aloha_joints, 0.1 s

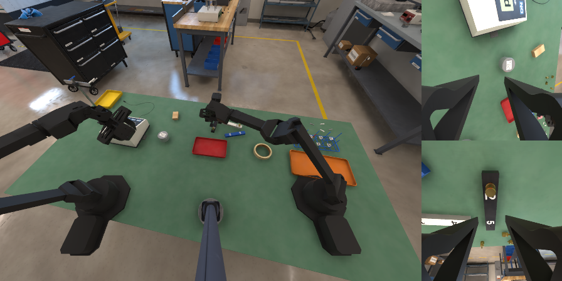R joints 54 53 44 -24 74 71, 481 -24 895, 42 -9 -90, 20 98 0, 39. L joints 30 -32 130 0 61 -91, 286 340 1029, 30 -17 -94, 80 -49 35, 36. Head 0 55. Camera -88 0 1508, 57 0 -82, 0 -100 0
[0.524, -0.553, 2.273, -0.006, 1.066, -1.596, 0.55, 0.945, 0.917, 0.768, -0.419, 1.290, 1.234, 0.59, 0.000, 0.960]

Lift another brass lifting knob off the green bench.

[0.524, -0.553, 2.273, -0.006, 1.066, -1.596, 0.54, 0.893, 0.878, 0.752, -0.347, 1.276, 0.998, 0.55, -0.001, 0.960]
